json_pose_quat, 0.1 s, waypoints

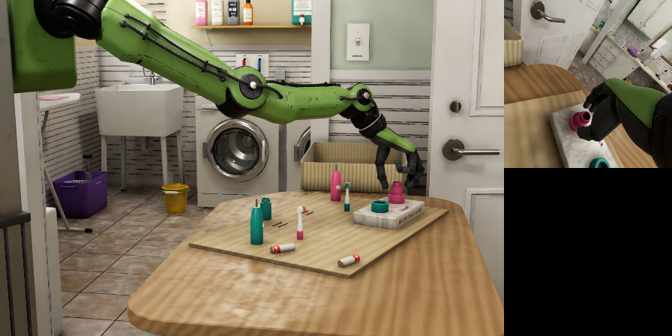R 651 -532 942, 2 -2 -100, 66 -75 3, 39, tips 15 19 124, 24 73 125, 7 74 125, -10 40 66. Base. Camera -842 -1218 1292, 79 58 -19, 59 -81 -1
{"arm": {"position": [0.651, -0.532, 0.942], "rotation": [0.014, 0.935, 0.355, 0.003], "gripper": 0.039, "thumb": [0.015, 0.019, 0.124], "index": [0.024, 0.073, 0.125], "middle": [0.007, 0.074, 0.125], "ring": [-0.010, 0.040, 0.066]}, "base": [0.000, 0.000, 0.000]}

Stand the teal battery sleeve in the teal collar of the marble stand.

{"arm": {"position": [0.637, -0.531, 0.971], "rotation": [0.011, 0.934, 0.357, 0.004], "thumb": [0.016, 0.020, 0.124], "middle": [0.006, 0.073, 0.125], "ring": [-0.010, 0.041, 0.066]}}
